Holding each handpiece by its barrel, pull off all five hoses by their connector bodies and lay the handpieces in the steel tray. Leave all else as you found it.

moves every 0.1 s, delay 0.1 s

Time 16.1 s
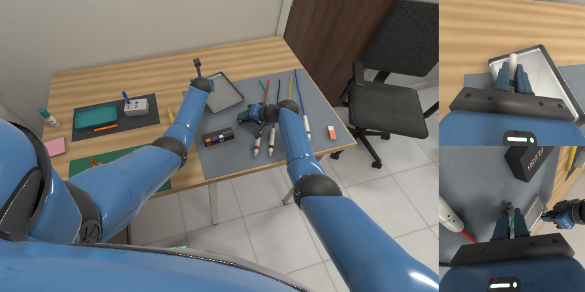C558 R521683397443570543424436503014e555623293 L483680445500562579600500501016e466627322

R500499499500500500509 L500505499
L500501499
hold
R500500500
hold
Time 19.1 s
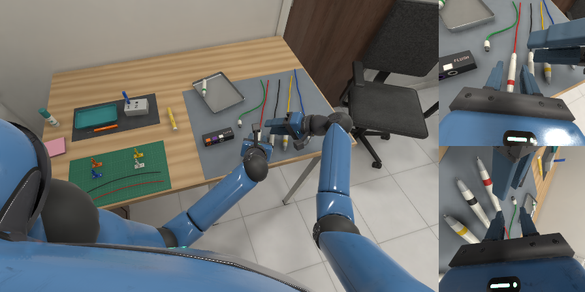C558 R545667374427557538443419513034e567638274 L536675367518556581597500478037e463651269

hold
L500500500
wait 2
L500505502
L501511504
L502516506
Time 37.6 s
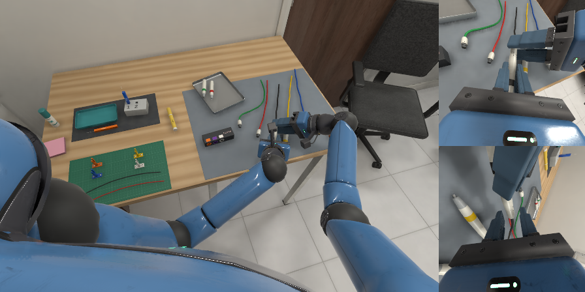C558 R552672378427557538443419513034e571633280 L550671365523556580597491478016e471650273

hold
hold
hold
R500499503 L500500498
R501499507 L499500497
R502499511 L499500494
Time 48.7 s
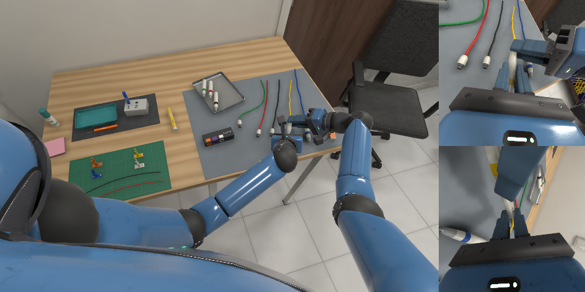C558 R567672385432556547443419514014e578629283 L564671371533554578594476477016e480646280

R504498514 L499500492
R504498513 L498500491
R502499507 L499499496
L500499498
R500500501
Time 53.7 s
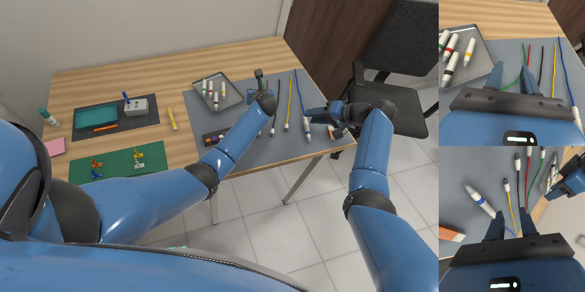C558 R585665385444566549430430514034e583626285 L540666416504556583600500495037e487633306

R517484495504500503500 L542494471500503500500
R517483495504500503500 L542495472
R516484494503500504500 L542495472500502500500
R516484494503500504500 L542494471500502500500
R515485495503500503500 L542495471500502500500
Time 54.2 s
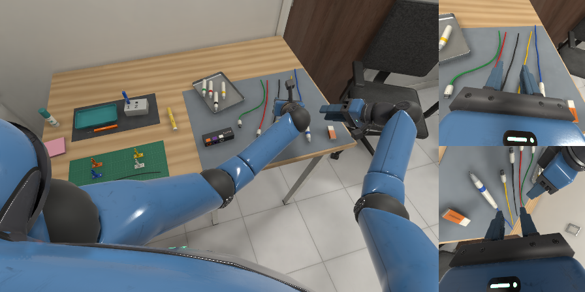C558 R594656382440559553435424510034e588625282 L563663401507556583600500491037e497631300

R513487496503500503500 L542494471500502500500
R509490497 L541495471499502500500
R505494498501501501500 L538495474
R502497500 L528496480500501499500
L517497487
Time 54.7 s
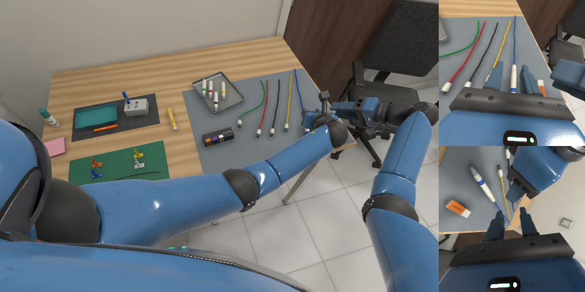C558 R599651381438555556438422508034e591624281 L585660386509556582599500489037e510623296

L508499494
L503499498
hold
L500499500
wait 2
R499500499 L500500500
R499505499e500505500 L500505500e501504500
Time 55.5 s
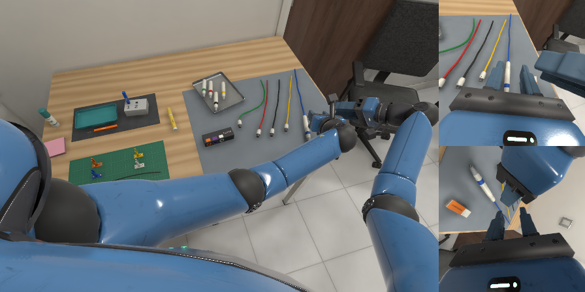C558 R600651381438555556438422508034e592624281 L588660383510556582599500488037e513621295

R500513500e501513500 L500513500e500513500
R500520500e501519501 L500520500e500520500
R500524500e500521500 L500524500e500521500
R500524500e500520500 L500524500e501519500
R500520500e501519500 L500521500e501519500
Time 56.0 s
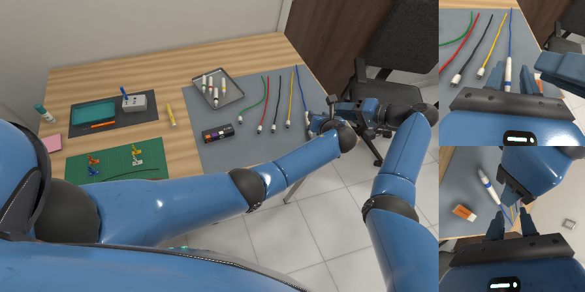C558 R599652381438555556438422508034e592624281 L588661383510556582599500488037e513620295

R500515500e501519501 L500515500e500520500
R500509500e501516501 L499509500e499517500
hold
hold
R499499499 L500499499
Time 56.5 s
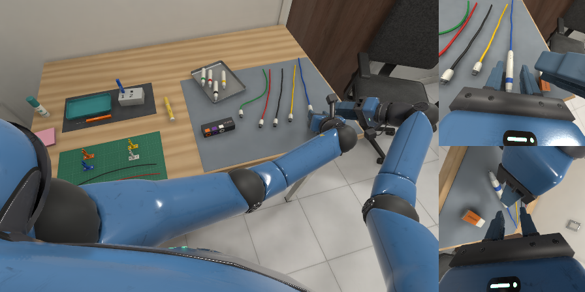C558 R600651381438555556438422508034e592624281 L588660383510556582599500488037e513621295

hold
hold
L500504501
L500509503
R500500500 L500513506
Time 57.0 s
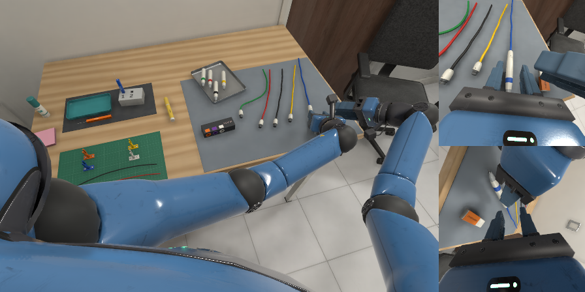C558 R599651381438555556438422508034e592624281 L588660383510556582599500488037e513620296

L500516507
L501515506
L501511504
L500505502
hold
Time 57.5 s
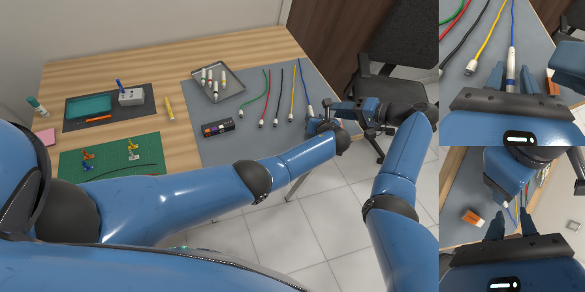C558 R599651381438555556438422508034e592624281 L589668386510556582599500488037e516615298

hold
L500499499500501500462
hold
L500500500
hold
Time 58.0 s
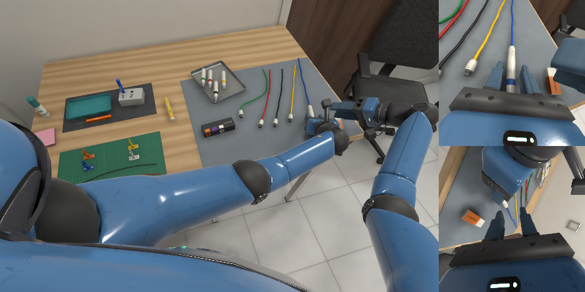C558 R600651381438555556438422508034e592624281 L589668386511556582599500487037e516616298

hold
hold
hold
hold
L500498500
L500490498500499498500
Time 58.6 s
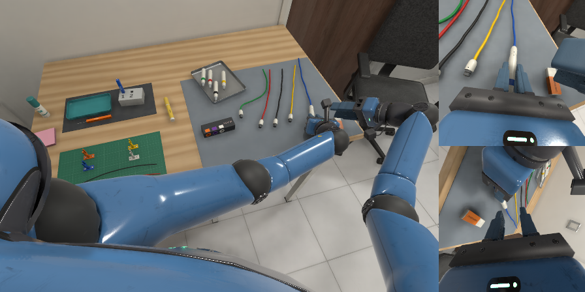C558 R599651381438555556438422508034e592624281 L589668387511556582599500487016e516616299

L501484495499499494500
L502484489498500489500
L502485485498500484500
L503488484499500482500
L503490484499500482500
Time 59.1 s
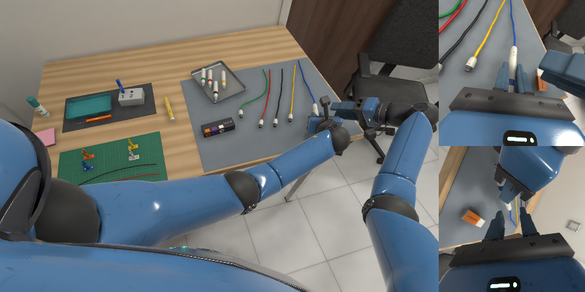C558 R599651381438555556438422508034e592624281 L589662382519556581598483488016e509625294

L503491484498500482500
L503491484498500483500
L503492486498500485500
L502494489499500487500
L502495492499500491500
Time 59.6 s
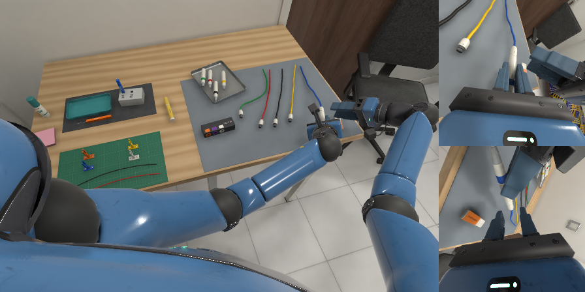C558 R599651381438555556438422508034e592624281 L591657374536550579587453490016e500634288

L501497495499500495500
L500498498500500497500
hold
hold
R499500501
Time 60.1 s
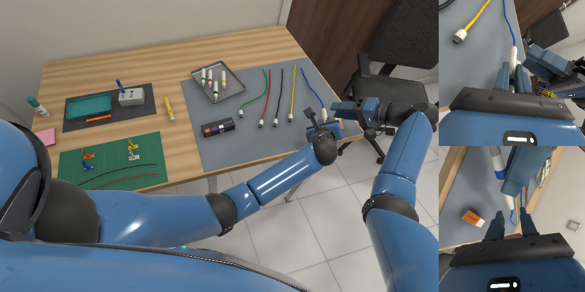C558 R599651381438555556438422508034e592624281 L592655371541546578582444490016e498636286

R493505506
R487510511
R487512511
R491509509
R494504504
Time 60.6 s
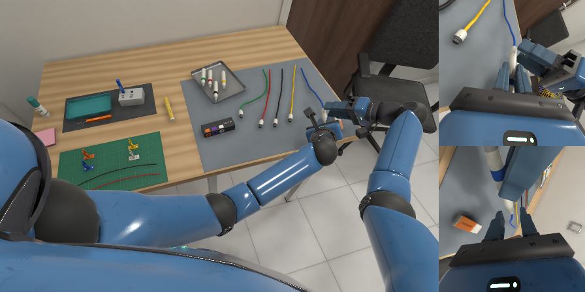C558 R595655384438555556438422508034e590623283 L591655371541546579582444490016e498636286

hold
R500500499
R500500500500500500465
hold
R500499500
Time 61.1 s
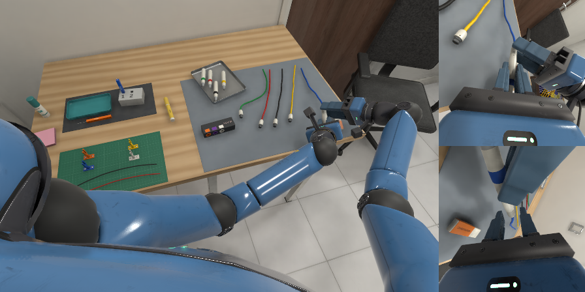C558 R594656386438555556438422508034e589623284 L591655371541546579582444490016e498636287

hold
hold
hold
hold
R500499503 L500500499
R501499507 L500500497
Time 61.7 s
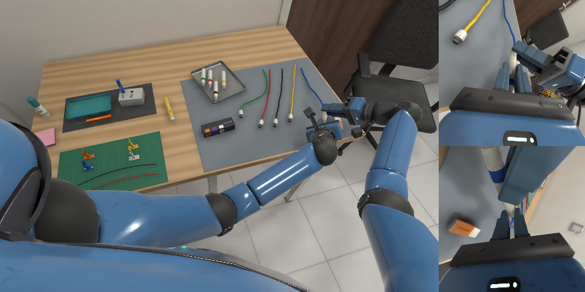C558 R594656386438555556438422508014e589623284 L591655371541546579582444490016e498636286

R502499511 L500500495
R502499514 L500500491
R501499512 L499500491
R500499507 L499498496
hold
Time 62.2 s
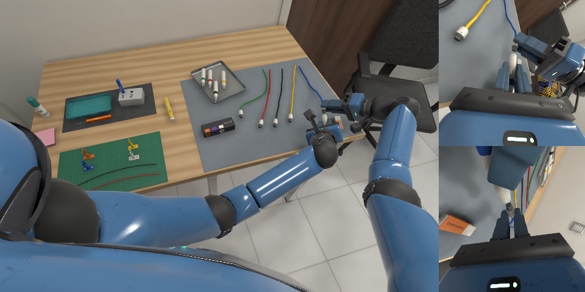C558 R594656390438554556438422508014e591617288 L591656369541546579582444490016e497637285

hold
hold
hold
R500501501500500499500 L491497507500500501500
R499502502500499497500 L481495515500499503500
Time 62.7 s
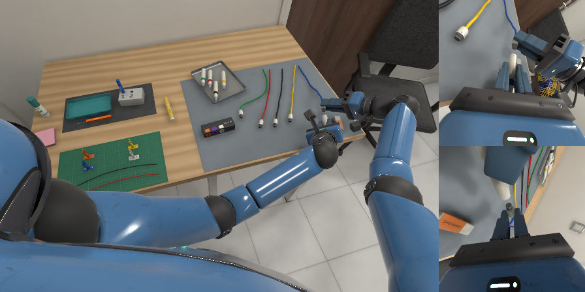C558 R595656391438555556438422508014e591616289 L591655369541547578582444490016e497637285

R497502504500499495500 L469495525500499505500
R496502505499499494500 L461496533501498507500
R497503505499499494500 L457497536501498509500
R497503505500499494500 L457498535501498509500
R497503505500499494500 L458500535501498509500
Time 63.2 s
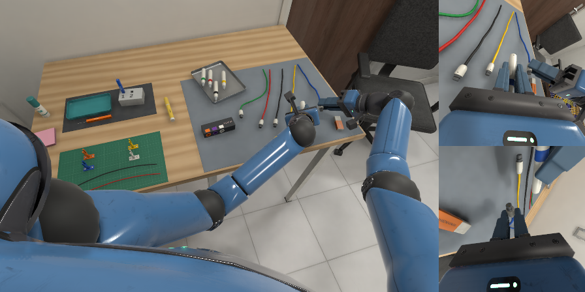C558 R593658394442561554431428507014e590615291 L572653385533551580589455492016e492639290

R497503505499499493500 L457501535500498510500
R497503505499499493500 L457501535500498510500
R497504505500499494500 L457501535501497510500
R497504505500499494500 L457501536501497510500
R497504504499499494500 L457500535501498510500
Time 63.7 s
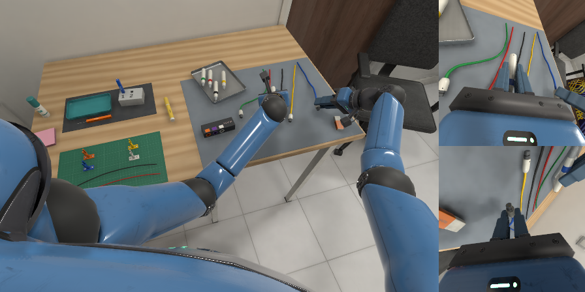C558 R592660397449568553422437506014e588614293 L548654405519555581596472496016e486638297

R497505505499499494500 L457500535501498510500
R497506505500499494500 L457501535501498510500
R497507505500499493500 L457501535501498510500
R497509504500499493500 L458503533500497509500
R497509504500499494500 L462509530500498508500
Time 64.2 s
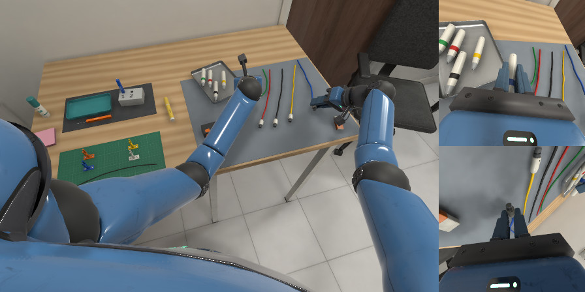C558 R590663399457574551415447505014e585612296 L524655425506556583600491499016e481635307

R498509503499499495500 L469516525501498507500
R499506503 L481521515501499505500
R499504502500500498500 L493523505
L499518500
R500500499500500500510 L500511499500500500510
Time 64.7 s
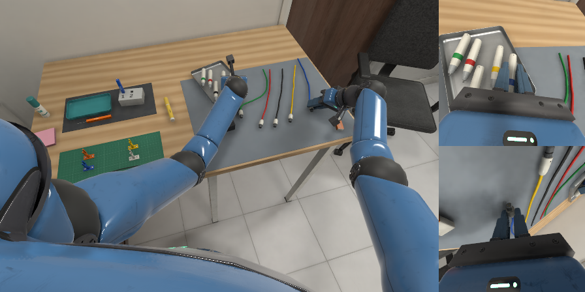C558 R589667401461577550412453504014e583610298 L513665434499556583600500501016e479631313

R500499499500500500508
L500501499
hold
hold
hold
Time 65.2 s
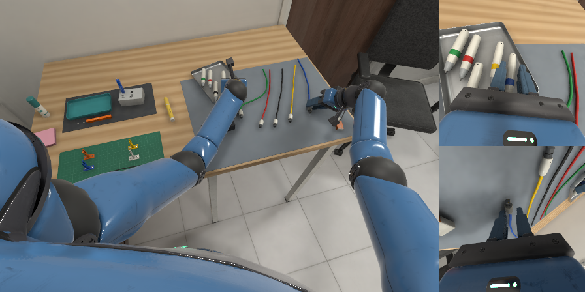C558 R589667401461577550412453504022e583611298 L513667434499556583600500501026e478631314

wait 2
R505490499 L500489499500500500533
R510479497500500500537 L499477497
R506472489 L496471488
R499470479 L493470479
R493472473 L491472474
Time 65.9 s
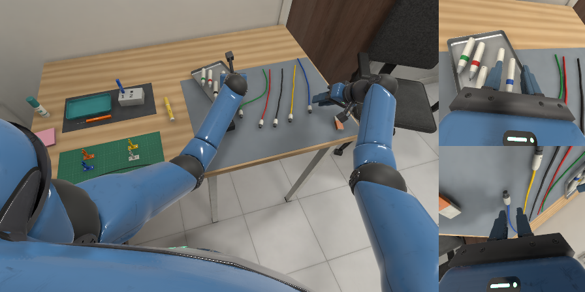C558 R591658397461577550412453504022e584613295 L512658430499556583600500501048e477633311

R487477469 L489475472
R484485471 L490481474
R487491480 L493488481
R493496490 L496494490
R497499496
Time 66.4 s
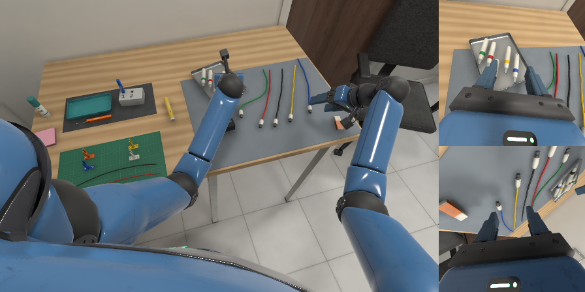C558 R586649385462577551412453504059e580627285 L508647418499556583600500501059e474640302

L500500500
hold
hold
hold
hold
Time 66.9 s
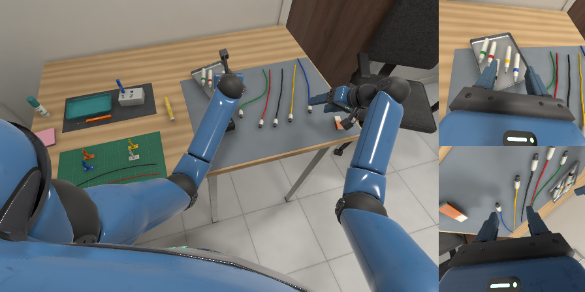C558 R586649384461577550412453504059e579628284 L507647418499556583600500501059e473640301

hold
hold
hold
hold
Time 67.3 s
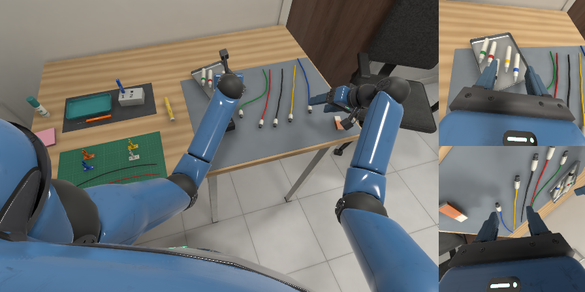C558 R586649384461577550412453504059e579628284 L507647418499556583600500501059e473640301

hold
hold
hold
R500500500
done
